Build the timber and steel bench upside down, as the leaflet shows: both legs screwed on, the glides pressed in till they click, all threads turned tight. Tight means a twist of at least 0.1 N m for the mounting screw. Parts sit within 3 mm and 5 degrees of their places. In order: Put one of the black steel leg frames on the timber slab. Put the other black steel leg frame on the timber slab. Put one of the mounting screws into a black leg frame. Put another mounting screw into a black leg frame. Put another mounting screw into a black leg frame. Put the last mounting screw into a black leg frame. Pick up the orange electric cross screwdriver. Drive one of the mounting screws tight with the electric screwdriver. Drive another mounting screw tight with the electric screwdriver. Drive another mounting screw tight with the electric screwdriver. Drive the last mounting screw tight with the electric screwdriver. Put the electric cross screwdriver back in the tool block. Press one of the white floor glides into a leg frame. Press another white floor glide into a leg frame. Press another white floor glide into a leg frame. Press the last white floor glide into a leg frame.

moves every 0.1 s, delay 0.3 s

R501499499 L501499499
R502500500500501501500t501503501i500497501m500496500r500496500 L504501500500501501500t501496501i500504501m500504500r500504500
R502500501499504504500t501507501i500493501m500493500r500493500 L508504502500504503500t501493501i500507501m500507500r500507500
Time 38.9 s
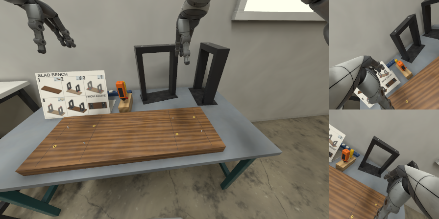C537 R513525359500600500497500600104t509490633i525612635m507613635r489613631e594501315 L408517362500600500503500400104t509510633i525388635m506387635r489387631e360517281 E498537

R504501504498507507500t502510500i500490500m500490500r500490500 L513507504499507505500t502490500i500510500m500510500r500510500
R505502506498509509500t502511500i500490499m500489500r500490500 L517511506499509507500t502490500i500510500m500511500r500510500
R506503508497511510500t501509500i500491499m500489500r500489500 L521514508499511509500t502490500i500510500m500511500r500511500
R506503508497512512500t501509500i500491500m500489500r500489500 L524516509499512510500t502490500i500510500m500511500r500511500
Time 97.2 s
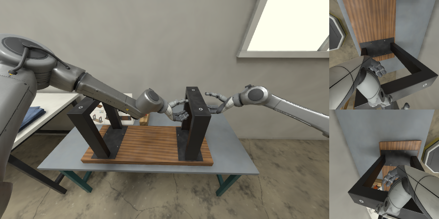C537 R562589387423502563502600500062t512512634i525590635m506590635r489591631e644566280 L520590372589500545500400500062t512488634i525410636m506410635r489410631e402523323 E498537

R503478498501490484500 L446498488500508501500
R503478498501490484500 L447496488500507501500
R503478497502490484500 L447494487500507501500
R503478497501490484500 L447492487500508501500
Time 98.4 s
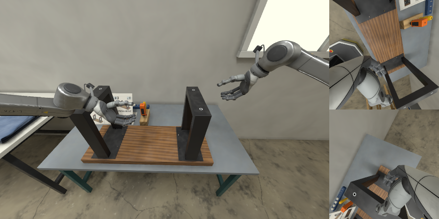C537 R573567382421553530559579517062t512512634i525590635m506590635r489591631e639545291 L453583357598506521507400500062t512488634i525410636m506410635r489410631e356522277 E498537

R510486494501491486500 L451475493501505507500e495496479
R511487493501492487500 L452473494501505508500e495501483
R512488491500492487500 L451471495501505509500
R514490489500492488500 L451471496500504511500
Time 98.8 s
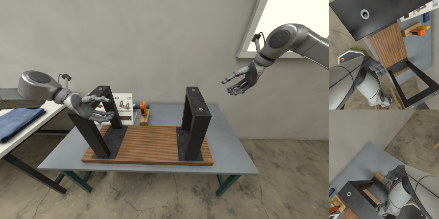C537 R577561380431570519572564527062t512512634i525590635m506590635r489591631e636539293 L431574353598514513514401498062t512488634i525410636m506410635r489410631e352521264 E498537

R515492488500493489500 L452471498501503513500
R516494486500493489500 L452474500501503515500
R517496483500493489500 L452477502501504518500
R516498481500493490500 L454484504500503519500e508487511
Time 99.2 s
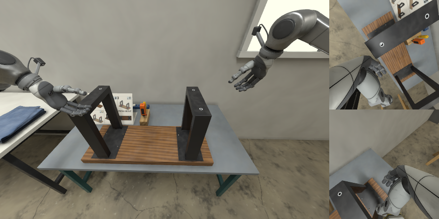C537 R583557376443581512579550536062t512512634i525590635m506590635r489591631e637535291 L410564351596528508528404496062t512488634i525410636m506410635r489410631e351520258 E498537

R514498481500494492500 L457491505500503519500
R513499480500495493500 L460499506500503520500
R511500479500494493500 L461508507499503520500
R508500479500494494500 L465513506499503519500
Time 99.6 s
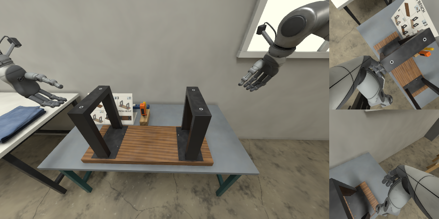C537 R590556369455589507581538544062t512512634i525590635m506590635r489591631e639532285 L389557352586551505551414494062t512488634i525410636m506410635r489410631e353516260 E498537

R506500482499496495500 L470515506499503517500
R505499486499497496500 L477513505499502513500
R504499490500497497500 L483509504500501510500
R502500493 L490505502500501506500
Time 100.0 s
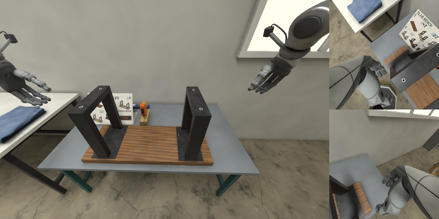C537 R595557360463593504581530551062t512512634i525590635m506590635r489591631e642530278 L372562355570572501571431492062t512488634i525410636m506410635r489410631e355514265 E498537

hold
hold
hold
hold
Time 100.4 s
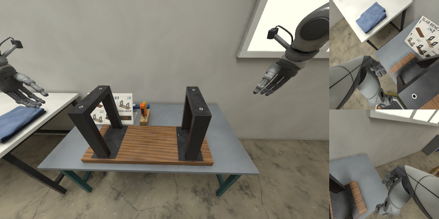C537 R596557357466594503580527553062t512512634i525590635m506590635r489591631e643530275 L365566356561579499579439491062t512488634i525410636m506410635r489410631e356514266 E498537

hold
R501500500
R502502501
R502502501 L501499499
R501501500
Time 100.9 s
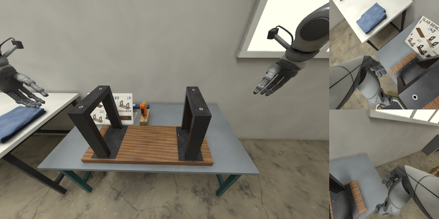C537 R596557357466594503580527553062t512512634i525590635m506590635r489591631e643530275 L365566356561579499579439491062t512488634i525410636m506410635r489410631e356514266 E498537

hold
hold
hold
Lt500501500i500499500m500501500
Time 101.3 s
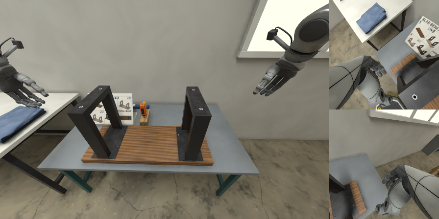C537 R596558357466594503580527553062t512512634i525590635m506590635r489591631e643530276 L366566357561579499579439491062t512488634i525410636m506410635r489410631e356514267 E498537

Lt499506501i498493501m499514495r500508498
Lt498514501i495485501m499535475r499526487
Lt497518499i494482499m500539456r500544463
Lt498515498i494486498m501525454r501537449
Lr502518460
hold
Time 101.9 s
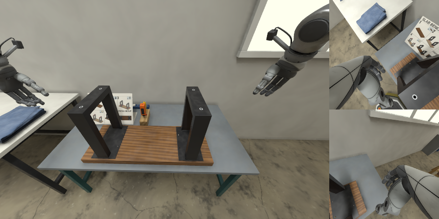C537 R596558357466594503580527553062t512512634i525590635m506590635r489591631e643530275 L366566357561579499579439491066t510502635i520395636m505445610r488439616e356514266 E498537

Lm500501497r500501493
Lr500500495
Lm500500499 B501501497
Lr500499498 B505504488
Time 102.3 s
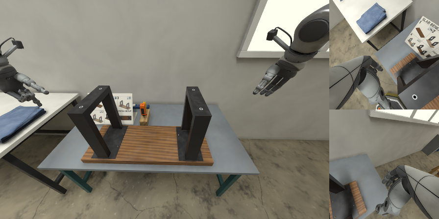C537 R596558357466594503580527553062t512512634i525590635m506590635r489591631e643530275 L366566357561579499579439491073t509510633i517389635m506453581r489457575e356514267 E498537

B511508477
R500500501 B517512466
B522515455
B526517445
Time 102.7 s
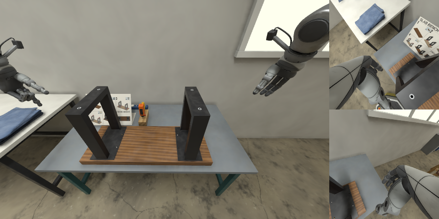C537 R596558358466594503580527553062t512512634i525590635m506590635r489591631e642530277 L365565357561579499579439490073t509510633i517389635m506453580r489457572e355514268 E498537

B530520437
B533522431
B536523425
B537524422
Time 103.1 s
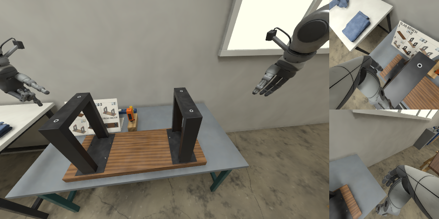C537 R597558358466594503580527553062t512512634i525590635m506590635r489591631e643530276 L366566357561579499579439491073t509510633i517389635m506453580r489457572e356514267 E498537

B538525421
B538524421
B537523423
B535522428
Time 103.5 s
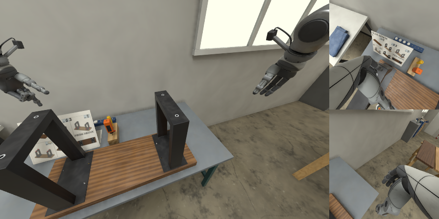C537 R597558358466594503580527553062t512512634i525590635m506590635r489591631e643530276 L366566357561579499579439491073t509510633i517389635m506453580r489457572e356514267 E498537

B531521434
B528519441
B523516451
B518512461
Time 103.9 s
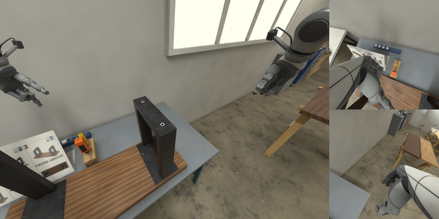C537 R597558357466594503580527553062t512512634i525590635m506590635r489591631e643530275 L366566356561579498579439491073t509510633i517389635m506453580r489457572e356514266 E498537

B513509472
B508506483
hold
hold
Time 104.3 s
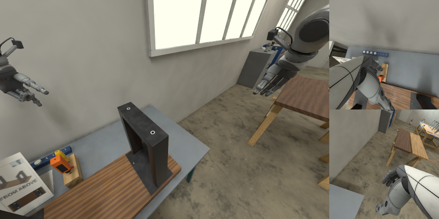C537 R597558357466594503580527553062t512512634i525590635m506590635r489591631e643530275 L366566356561579498579439491073t509510633i517389635m506453580r489457572e356514266 E498537

hold
hold
hold
hold
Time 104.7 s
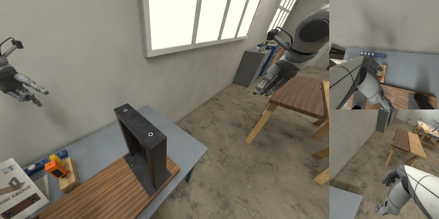C537 R597557357466594503580527553062t512512634i525590635m506590635r489591631e643530276 L366566356561579499579439491073t509510633i517389635m506453580r489457572e356514267 E498537

hold
hold
hold
R500502499 L501502499
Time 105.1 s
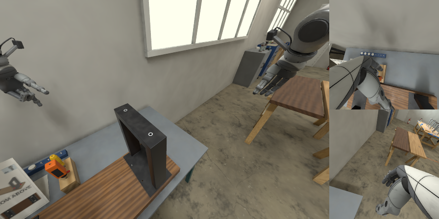C537 R596558358466594503580527553062t512512634i525590635m506590635r489591631e643530275 L366566357561579499579439491073t509510633i517389635m506453580r489457572e356514266 E498537

R500508499e499509503 L501508499e501508503
R500515499e499517503 L500515499e501516503
R501521499e499522502 L500520499e501521503
R501525499e500523501 L500524499e501522503
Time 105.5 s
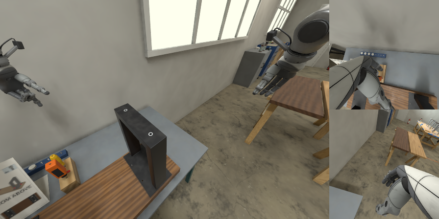C537 R596558358466594503580527553062t512512634i525590635m506590635r489591631e643530276 L366566357561579499579439491073t509510633i517389635m506453580r489457572e356514267 E498537

R500525499e500524502 L501525498e500523503
R500521499e500522503 L501521498e500522503
R500519498e499520502 L500519499e501520503
R500520498e499521502 L500520499e501520503
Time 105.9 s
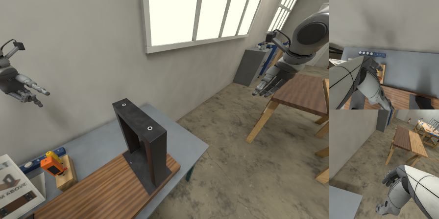C537 R596559358466594503580527553062t512512634i525590635m506590635r489591631e643530275 L366567357561579499579439491073t509510633i517389635m506453580r489457572e356514267 E498537

R500520499e499522503 L500519499e501520503
R501519499e499522503 L500519499e501520503
R501519499e499521503 L501519499e501520503
R500519499e499521502 L501519498e501520503
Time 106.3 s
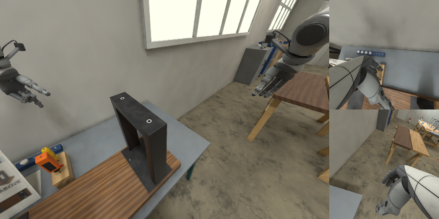C537 R596560358466594503580527553062t512512634i525590635m506590635r489591631e643530275 L366568357561579499579439491073t509510633i517389635m506453580r489457572e356515267 E498537

R500519499e499522503 L500519498e501521502
R500520498e499523502 L500520499e501522503
R500518499e499522503 L500517499e501521503
R501512499e499518504 L501512499e502517503
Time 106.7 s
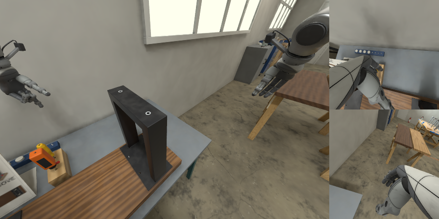C537 R596559358466594503580527553062t512512634i525590635m506590635r489591631e643530275 L366567357561579499579439491073t509510633i517389635m506453580r489457572e356514267 E498537

R501505499
hold
hold
hold
